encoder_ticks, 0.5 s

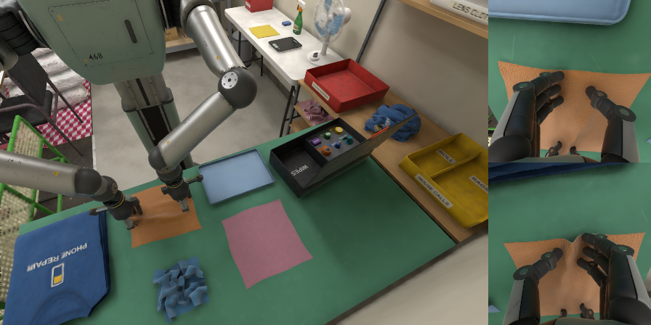R joints 80 28 -124 103 -54 -16 -18, 411 -154 19, -2 0 -100, -100 0 2, 31, tips 0 -20 145, 23 28 147, 0 28 147, -23 18 147. L joints 78 11 -121 95 -58 -14 -7, 407 41 19, -1 1 -100, 100 0 -1, 39, tips 0 35 145, 23 -17 147, 0 -21 147, -23 -16 146. Torso joints 834. Base. Camera 863 120 820, -55 21 -81, 36 93 0
2960,2370,633,3218,1438,1867,1841,31,0,-20,145,23,28,147,0,28,147,-23,18,147,2937,2176,668,3130,1390,1889,1967,39,0,35,145,23,-17,147,0,-21,147,-23,-16,146,834,0,0,2048

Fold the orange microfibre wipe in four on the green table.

2958,2372,631,3216,1444,1861,1836,21,0,-10,144,23,26,146,0,28,147,-23,15,146,2934,2174,667,3123,1393,1893,1962,36,0,34,145,23,-8,147,0,-20,146,-23,-7,147,834,0,0,2048
